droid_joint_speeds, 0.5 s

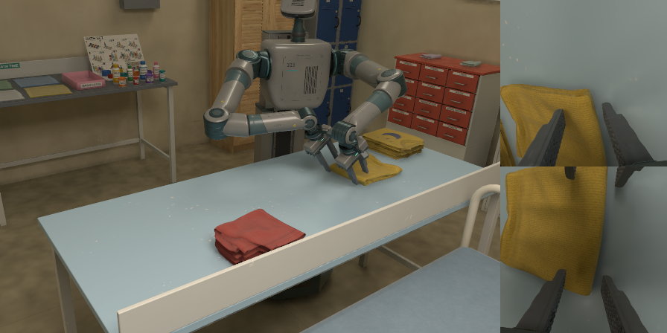R joints 66 34 -81 119 83 -63 61, 460 22 41, -13 56 -82, 28 -77 -57, 49. L joints 91 1 -115 68 -76 103 -94, 593 77 40, -29 51 -81, 28 -77 -58, 52. Torso joints 665. Base. Camera 2082 -823 779, -88 27 -39, 28 96 3

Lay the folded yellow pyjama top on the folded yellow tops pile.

[-0.08, 0.03, 0.03, -0.02, 0.02, 0.10, -0.07, 0.62, -0.03, -0.04, -0.03, -0.07, 0.00, 0.05, -0.03, 0.59, 0.000, 0.000, 0.000, 0.000]
